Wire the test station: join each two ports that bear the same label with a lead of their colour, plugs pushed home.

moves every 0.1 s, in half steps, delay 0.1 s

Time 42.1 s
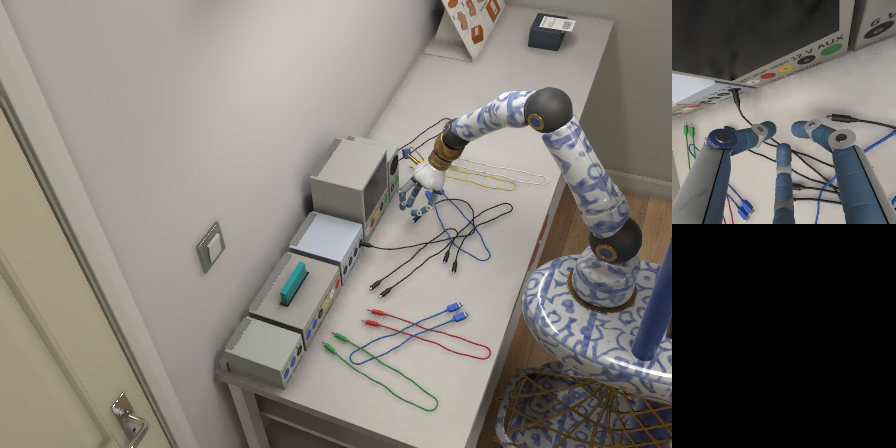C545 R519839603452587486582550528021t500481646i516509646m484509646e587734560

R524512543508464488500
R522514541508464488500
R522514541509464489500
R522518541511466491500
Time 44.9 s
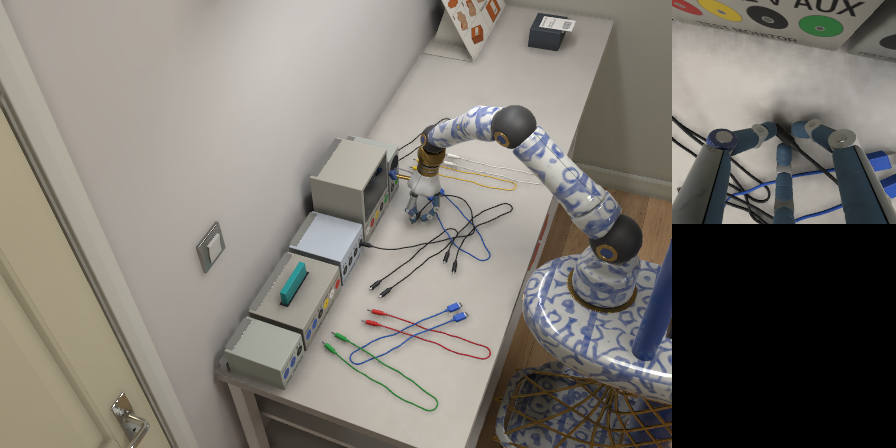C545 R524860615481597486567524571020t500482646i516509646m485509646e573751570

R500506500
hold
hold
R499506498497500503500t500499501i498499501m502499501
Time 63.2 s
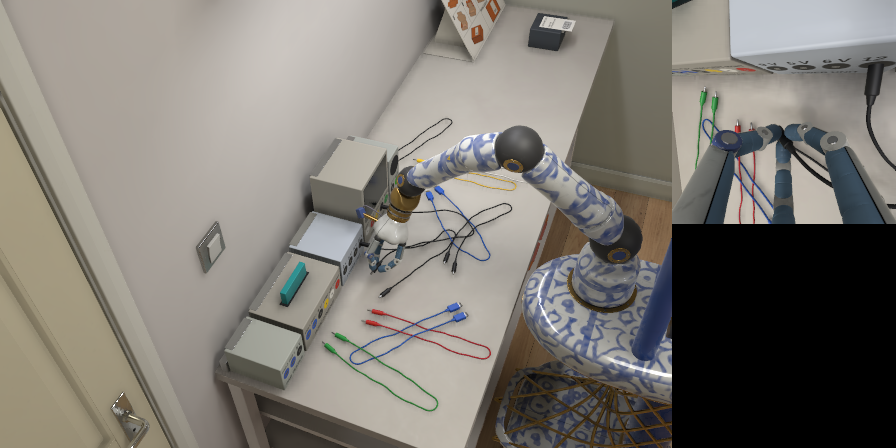C545 R494845560460588475574547548007t500488645i509504645m489506645e570739538

R545468572492530515500e544472521
R545478577492532515500i481494488m520492488
R545484580495532515500
R544490583496532517500
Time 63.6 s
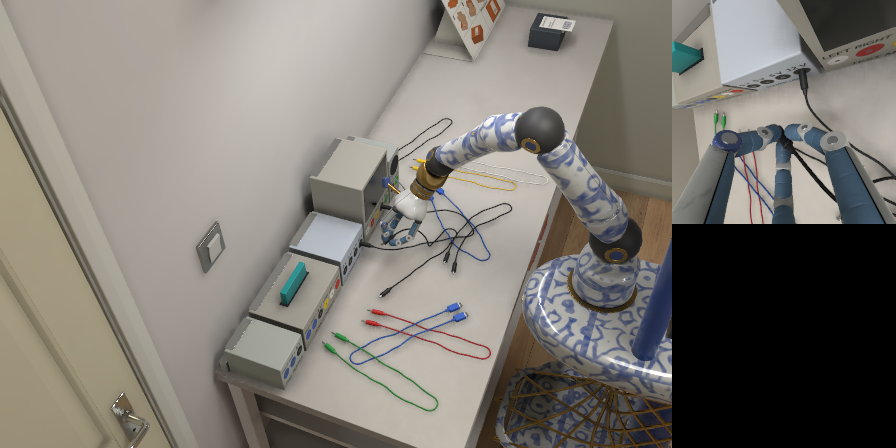C545 R504837576445581481576559527007t500488645i509504645m489506645e580732543

R542496583496530517500
R540502581497530515500
R539504583500532516500
R537508584500532516500
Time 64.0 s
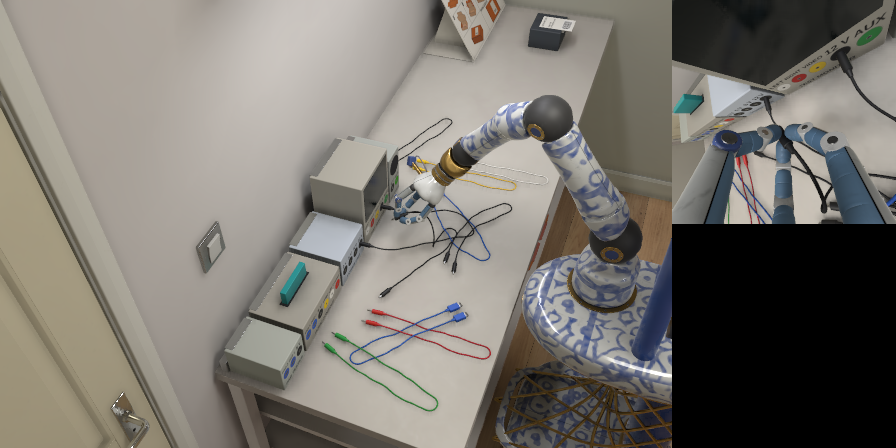C545 R513836594432573493572568507007t500488645i509504645m489506646e585731551

R534512584501532517500i480495488m520493488
R532516583501532517500
R530524582501532517500
R521534580504532517500
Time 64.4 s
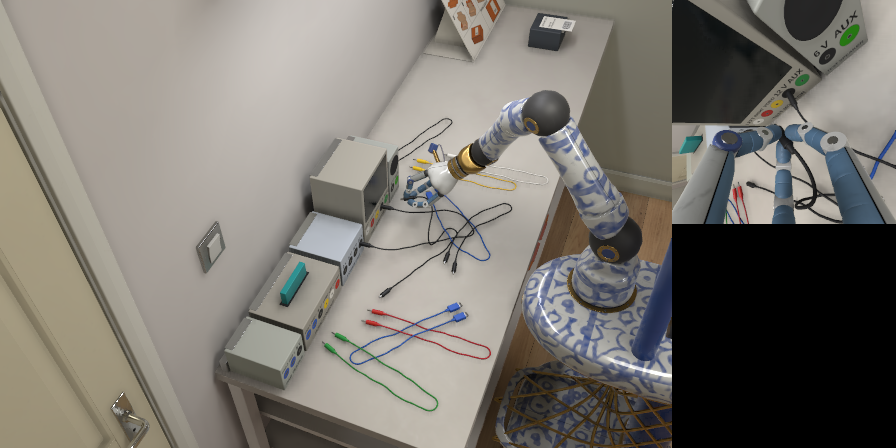C545 R520838613424564511563577491007t500488645i509505645m489506646e585734558

R511542575504530517500
R497548561506528516500t500508496
R484546546506524513500
R475538526504516507500
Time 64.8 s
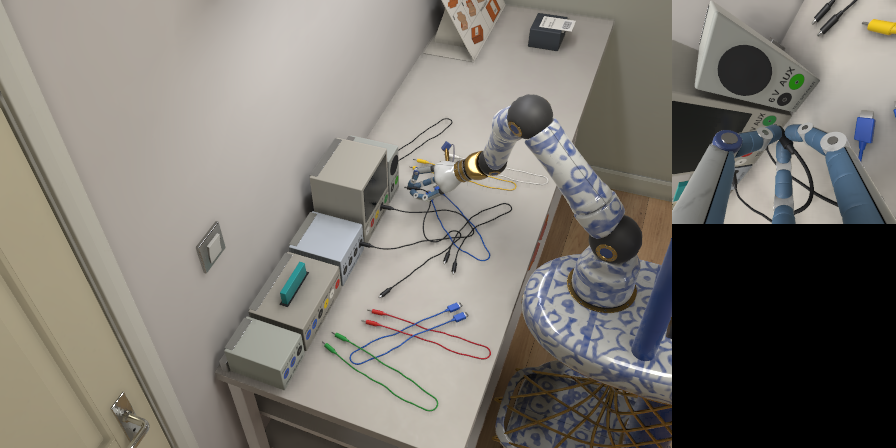C545 R523846629421553530550585481007t500488644i509505645m489506646e579744567

R475528514503508503500
R485516505501504502500
hold
hold
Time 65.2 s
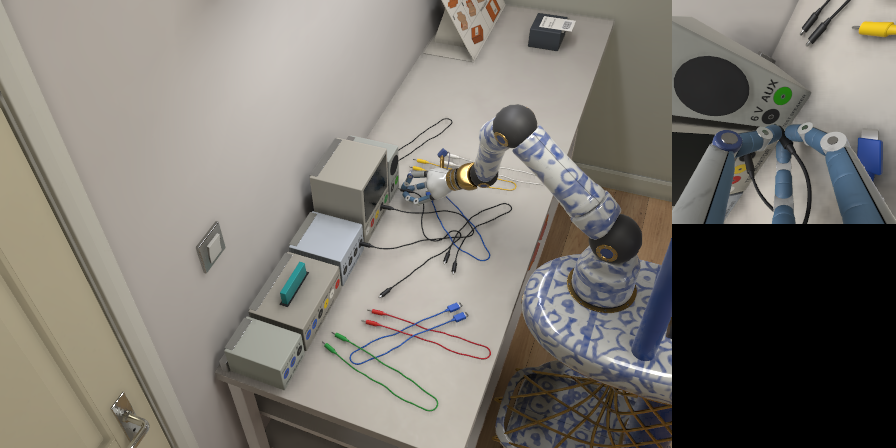C545 R519853634422550537545587479007t500488644i509505645m489506646e573751570

Rt499507497i480495488m521493488
hold
R494500500500502500500
R488500502500508500500t499507497
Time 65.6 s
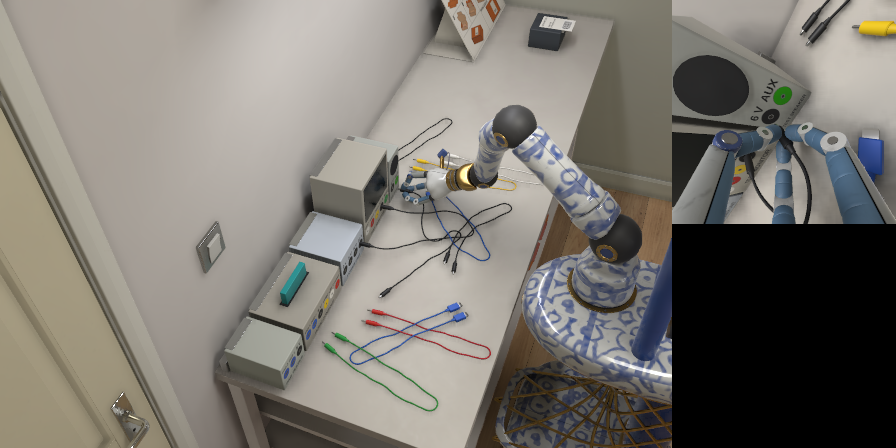C545 R519853634422550537545587479007t500488645i509505645m489506646e573751570

R486502502500510500500t499507497
R487500503500508500500t499507497
R490500503
R490500503500502500500t499506497
